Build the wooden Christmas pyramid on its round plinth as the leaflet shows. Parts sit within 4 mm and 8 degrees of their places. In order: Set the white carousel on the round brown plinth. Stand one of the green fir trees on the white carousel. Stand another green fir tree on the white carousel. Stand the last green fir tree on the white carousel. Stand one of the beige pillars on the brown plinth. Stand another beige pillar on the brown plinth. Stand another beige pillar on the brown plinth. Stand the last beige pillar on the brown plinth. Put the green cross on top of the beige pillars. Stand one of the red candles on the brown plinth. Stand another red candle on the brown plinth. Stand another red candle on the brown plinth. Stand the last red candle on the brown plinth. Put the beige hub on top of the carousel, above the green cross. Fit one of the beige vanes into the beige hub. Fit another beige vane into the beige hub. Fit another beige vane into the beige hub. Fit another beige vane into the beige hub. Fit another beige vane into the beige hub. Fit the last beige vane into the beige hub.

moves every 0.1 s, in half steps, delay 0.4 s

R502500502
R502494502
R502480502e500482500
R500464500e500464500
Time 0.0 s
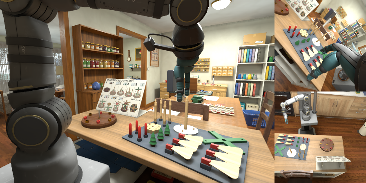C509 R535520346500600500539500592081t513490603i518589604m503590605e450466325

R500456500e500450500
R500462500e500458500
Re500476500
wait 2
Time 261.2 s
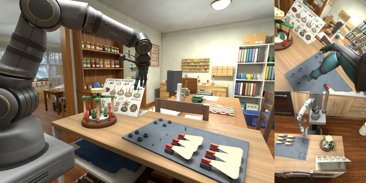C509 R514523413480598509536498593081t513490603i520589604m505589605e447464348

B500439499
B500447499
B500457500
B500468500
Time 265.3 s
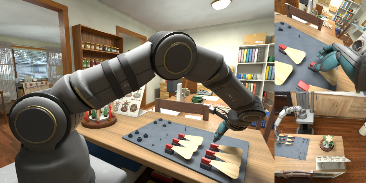C509 R584572384467591527564500577024t513521605i520557605m505558605e520495324

Ri500502500
hold
hold
R500500502
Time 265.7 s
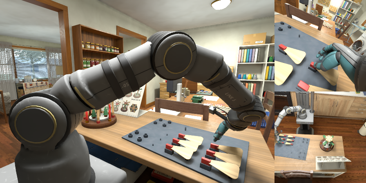C509 R584572384467591527564500577019t513524604i520555605m505556605e520495324

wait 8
R498510500498502500500
R498520498
R498532498
R500536498500502500500
R500534500
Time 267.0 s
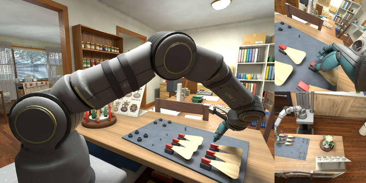C509 R584572385468591527564500577022t513522604i520556605m505556605e520495324

R500528500
R500518500
hold
hold
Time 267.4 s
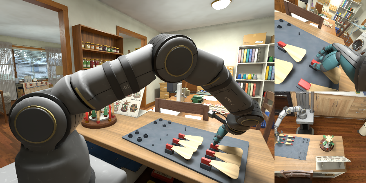C509 R584577384468591527565500576022t513522604i520556605m505556605e521497324

hold
Rt500505500i500496500m500495500
hold
Ri500496500m500495500
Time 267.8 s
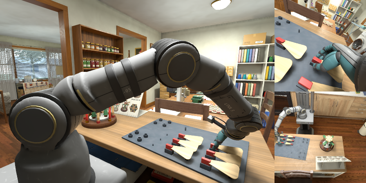C509 R584580384468591527565500576022t513522604i520556605m505556605e522499324

Rt500504500i500496500m500495500
Rt500504500i500496500m500495500
Ri500496500m500495500
Rt500499500i500495500m500500499
Rt500503499i500499500m500498499
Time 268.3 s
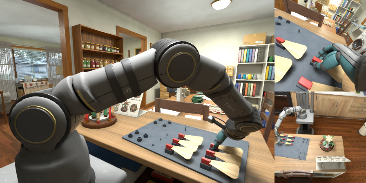C509 R584580384468591527565500576013t513526604i520552605m505551605e522499324

Rt500508498i499498499m500496498
Rt501510497m500495498
Ri499497499
Rm499494498
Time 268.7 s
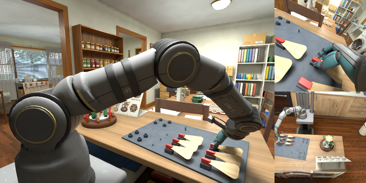C509 R584580384468591527565500576010t513526605i520549606m505549606e522499324

hold
hold
R498486500
R498468502
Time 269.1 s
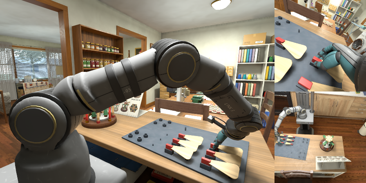C509 R584580384468591527565500576008t513529604i520550605m506549606e522499324

R489448506
R475438515
R449434531
R423436548
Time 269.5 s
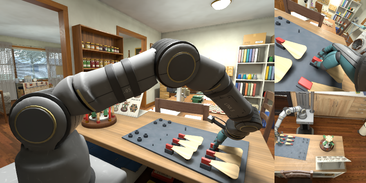C509 R584579384468591527565500576008t513529604i520550606m505549606e521498324

R402442560500498500500
R393450566500496502500
R389456568
R388458570500496502500
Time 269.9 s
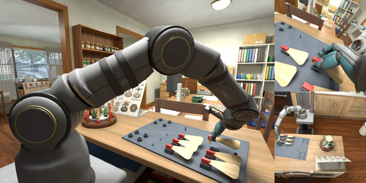C509 R577567388468591527565500576008t513528604i520550606m505548606e515488324

R386460569500496500500
R386460569500496500500
R386462569500496500500t499508498i500496498
R388462570
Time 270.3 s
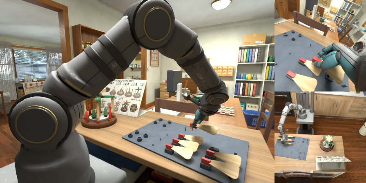C509 R559559400467591526564500577008t513528604i520550606m505548606e505477327

R388462570500496502500
R388460570500496502500
R388460570
R388462570502496500500
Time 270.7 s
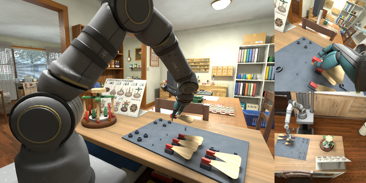C509 R542554410467591526562500578008t513528604i520549605m505548606e495470330

R388462570502496500500
R388462570500496500500
R388460570500496500500
R388460570500496500500
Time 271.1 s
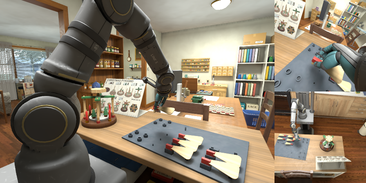C509 R523547422466591525561501579008t513528604i520549605m505548606e485465333

R390460570
R388460570502496500500
R388460570
R388462570
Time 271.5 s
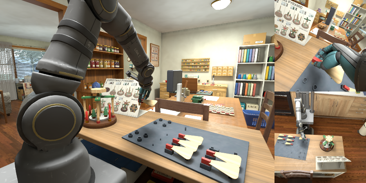C509 R504541434466591524559501581008t513528604i520549605m505548606e477464337

R388462570500498502500
R388462570
R389460568500496500500
R389460568
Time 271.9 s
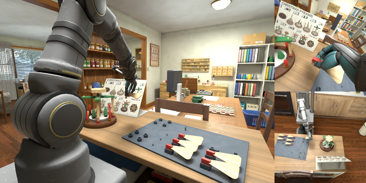C509 R485534446466591524557500582008t513528604i520549605m505548606e470464342

R396462563
R407468557
R430474543
R451482529
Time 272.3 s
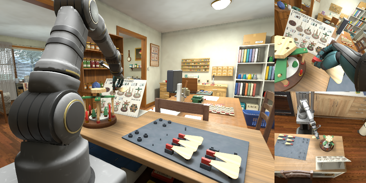C509 R466528458465591523556501583008t513528604i520549605m505548606e464467349

R475494515
R491502506
R500506502
R502506500
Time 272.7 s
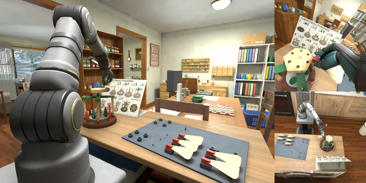C509 R451523468465591523555500583008t513528604i520549605m505548606e458472356

hold
Rt501509497
hold
hold
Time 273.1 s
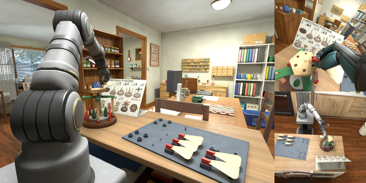C509 R448523469465591523555500583008t513528604i520549605m505548606e458473357

hold
R504498499
R505498497
hold
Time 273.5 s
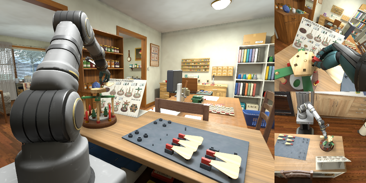C509 R448523469465591523555500583008t513528604i520549605m505548606e458473357

R505498497
hold
hold
hold
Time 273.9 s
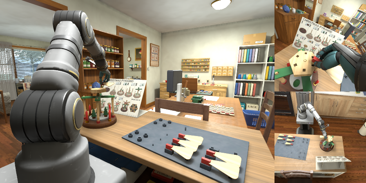C509 R448523469465591523555500583008t513528604i520549605m505548606e458473357

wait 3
R502500498500498498500
R500502498501496494500
R500502498502494492500
R500504498502496492500
R502506498501498494500
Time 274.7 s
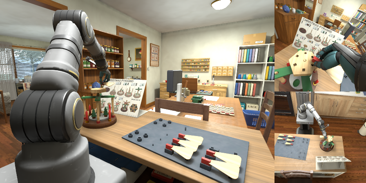C509 R449523469465591523555500583008t513528604i520549605m505548606e458472357

R502510498
R502510498
R502512498
R502512500
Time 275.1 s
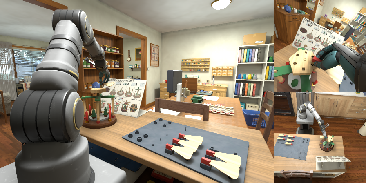C509 R448524469469592523553497585008t513528604i520549605m505548606e457472357

R502512500
R502512500
R502512498
R502512498
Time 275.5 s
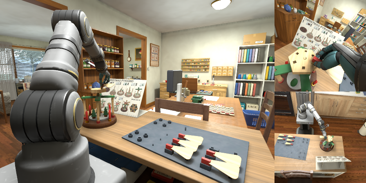C509 R448527469469592523553497585008t513528604i520549605m505548606e457472357

R502512498
R502510498
hold
hold
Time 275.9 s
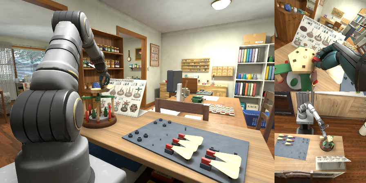C509 R448529469469592523553497585008t513528604i520549605m505548606e457473357

hold
Rt500506499i499497500m500496498
Rt500502500i500499500m500499500
Rt500499500i500501500m500501500
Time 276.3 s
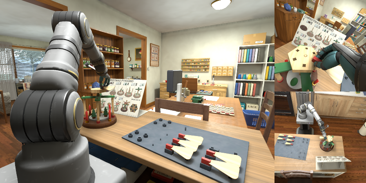C509 R449530468469592523553497585008t513528604i520549605m505548606e457473357

Rm500502500
Rt500498500i500502500m500502500
Rt500498500i500503500m500503500
Rt500498500
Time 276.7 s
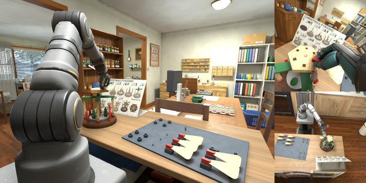C509 R449530468469592523553497585010t513527605i520550605m505549606e457473357

Rm500504500
Ri500501500
Ri500501500m500502499
Rm500500499
hold
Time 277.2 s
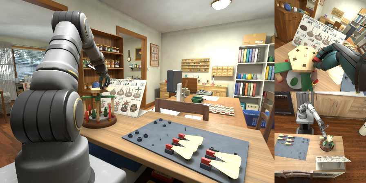C509 R448530468469592523553497585016t513525605i520553605m505553606e457473357

hold
R502484500
R502466498
R507444495
R515432487t500497500i500503500m500502500
R542438463
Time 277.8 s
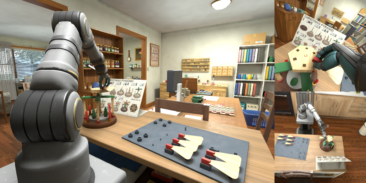C509 R449530468469592523553497585017t513525605i520554605m505554605e457473357

R569454438t500498500m500502500
R592486418500502502500
R599512410
R598534409500504502500
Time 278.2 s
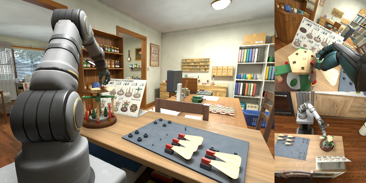C509 R450521467469592523553496585019t513523605i520555605m505555605e458470354

R599542410
R599546410
R599548412498504502500
R599548412
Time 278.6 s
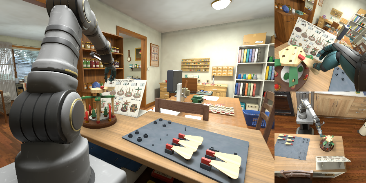C509 R464519454469592524554497584022t513522605i520557605m505556605e463463341

R597548411498504502500
R597548411500504500500
R597550411500504500500
R599550412
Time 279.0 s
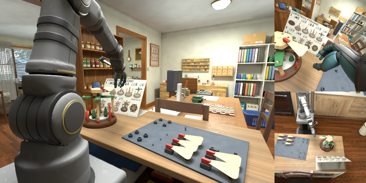C509 R480527439468592524556497583022t513522605i520557605m505556605e466461331

R599550412498502502500
R599548412500504502500
R597548411
R597548411500504500500
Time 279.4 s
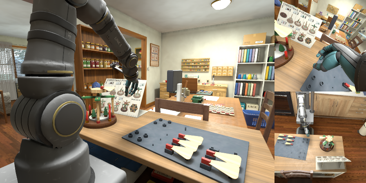C509 R496535424468591525558497582022t513522605i520557605m505556605e467460326

R597550411
R597550411498504502500
R597550411
R599548412500504502500
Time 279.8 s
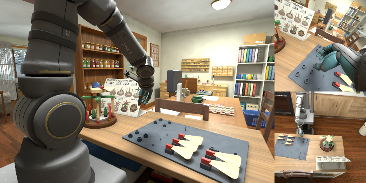C509 R513543408468591526560498580022t513522605i520557605m505556605e470460326

R597550411
R597548411500504500500
R597548411
R597548411500504502500
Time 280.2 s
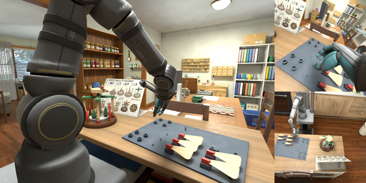C509 R529552393468591526561499579022t513522605i520557605m505556605e478462329

R597548413500504502500
R590546418
R580542426
R562532443
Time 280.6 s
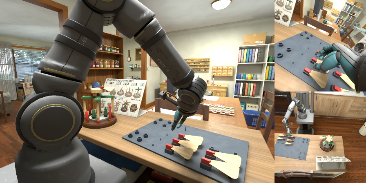C509 R545560378468591527562499578022t513522605i520557605m505556605e491468332

R542524461
R524514480
R510512492
R502508498
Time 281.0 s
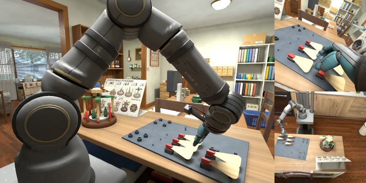C509 R560568364467590527564500577022t513522605i520557605m505556605e503476331

R500506500
hold
hold
hold
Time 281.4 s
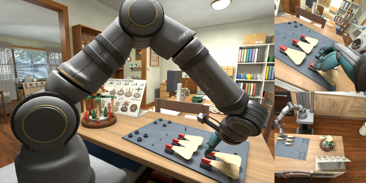C509 R564571360467590527564500577022t513522605i520557605m505556605e506478331

hold
hold
R500500502
R499502504
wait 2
R500500500
hold
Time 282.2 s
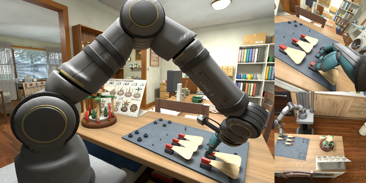C509 R564571360467591527564500577022t513522605i520557605m505556605e506479331

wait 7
R500510500498502500500
R500520500
R500532500
R500538500500502500500
R500536500
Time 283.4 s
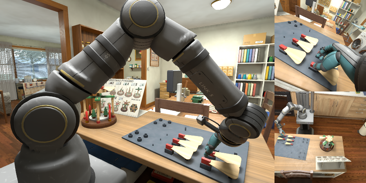C509 R564572361467591527564500577022t513522605i520557605m505556605e506479331

R500530500
R500518500
hold
hold
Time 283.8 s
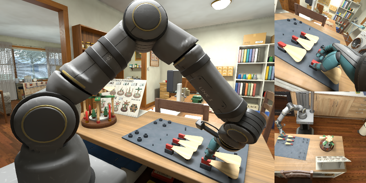C509 R564577360468591527565500576022t513522605i520557605m505556605e509481331

hold
Rt500506500i500496500m500495500
hold
Ri500495500
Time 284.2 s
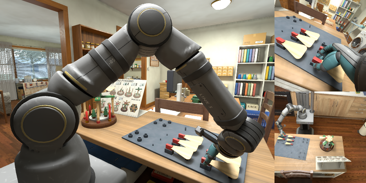C509 R564580360468591527565500576022t513522605i520557605m505556605e510482331

Rt500505500i500495500m500495500
Rt500505500i500495500m500495500
Rt500501500i500495500m500495500
Rt500503499i499499500m500499500
Rt501508497i499498499m500498498
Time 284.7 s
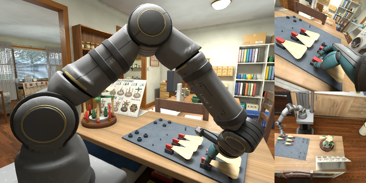C509 R564580360468591527565500576012t513527605i520552605m505552605e510482331

Rt501511497m500497498
Ri499497499
Ri499495498m500495498
hold
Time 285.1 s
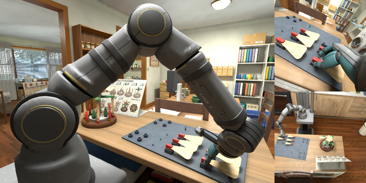C509 R564580360468591527565500576009t513528605i520550606m505549606e510482331

hold
R500484500e491492506
R500466502
R497444505500504500500
